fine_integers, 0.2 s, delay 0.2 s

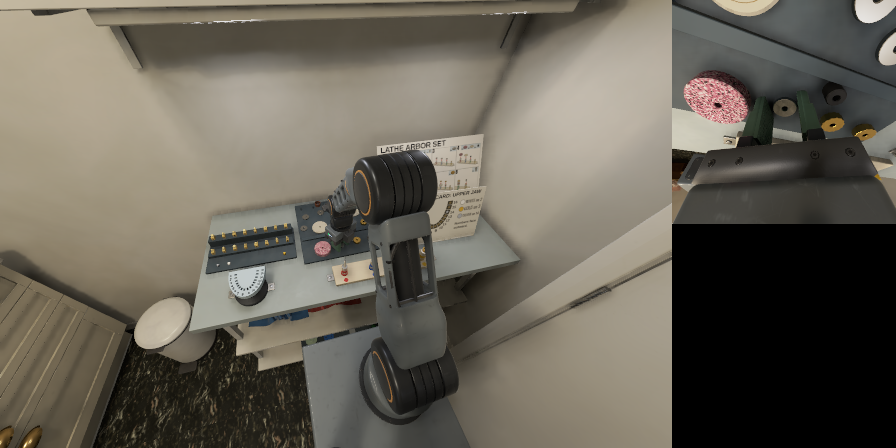R 480 15 21, 0 0 -100, 48 -88 0, 32. Base. Camera 16 147 664, 65 -16 -75, -24 -97 0
48018,1503,2135,30442,7757,11,3225,0,0,0

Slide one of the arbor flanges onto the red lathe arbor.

48041,1508,2189,30443,7758,13,25,1,0,-5
